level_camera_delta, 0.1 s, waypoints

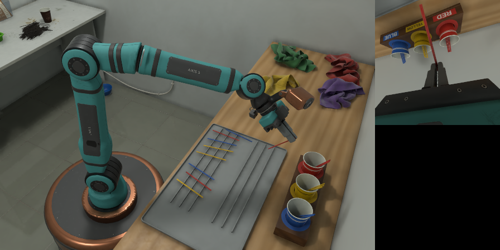R 352 766 787, 65 62 -44, 56 0 83, 5. Camera 977, 0 67 74, 100 0 0

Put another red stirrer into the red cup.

R556473495485502479502
